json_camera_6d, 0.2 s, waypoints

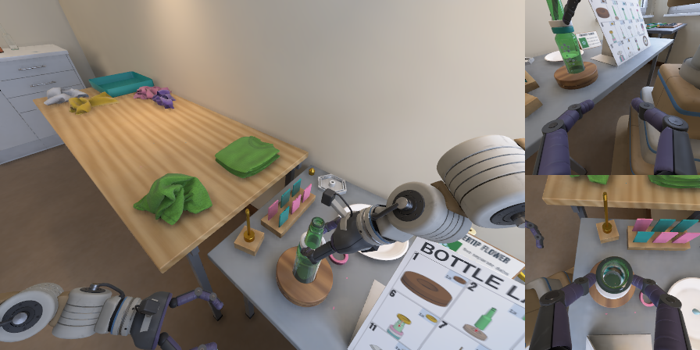R 114 146 454, -40 42 81, 67 -48 57, 48, tips 0 -32 146, 0 33 146. L -101 308 423, 94 26 22, -1 65 -76, 55, tips 0 36 146, 0 -36 147. Base. Head 10 40. Camera 585, 0 -76 -64
{"right": {"position": [0.114, 0.146, 0.454], "rotation": [-0.629, -0.772, 0.089, 0.666, -0.477, 0.573], "gripper": 0.048, "thumb": [0.000, -0.032, 0.146], "index": [0.000, 0.033, 0.146]}, "left": {"position": [-0.101, 0.308, 0.423], "rotation": [0.343, -0.715, -0.610, -0.006, 0.648, -0.762], "gripper": 0.055, "thumb": [0.000, 0.036, 0.146], "index": [0.000, -0.036, 0.147]}, "base": [0.000, 0.000, 0.000], "head": [0.173, 0.698]}

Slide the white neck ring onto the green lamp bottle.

{"right": {"position": [0.115, 0.148, 0.455], "rotation": [-0.634, -0.768, 0.094, 0.666, -0.481, 0.570], "gripper": 0.035, "thumb": [0.000, -0.033, 0.146], "index": [0.000, 0.034, 0.146]}, "left": {"position": [-0.101, 0.308, 0.423], "rotation": [0.348, -0.715, -0.606, 0.001, 0.647, -0.763], "gripper": 0.055, "thumb": [0.000, 0.036, 0.146], "index": [0.000, -0.036, 0.147]}, "base": [0.001, 0.000, 0.001], "head": [0.173, 0.698]}
